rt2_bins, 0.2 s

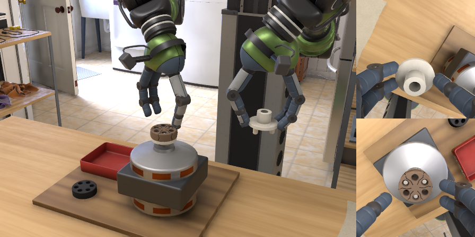R 644 115 208, 0 0 -100, -34 -94 0, 60, tips 0 -39 145, 12 38 147, -12 38 147. L 624 305 236, 0 0 -100, 50 -87 0, 42, tips 0 30 145, 12 -29 147, -12 -29 147. Base. Camera 1234 519 504, -78 -49 -39, -54 84 1

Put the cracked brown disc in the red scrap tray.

0 128 129 114 129 128 128 133 128 128 128 128 128 128 128 128 128 128 128 128 128 128 128 200 128 128 128 128 128 128 128 128 128 128 128 128
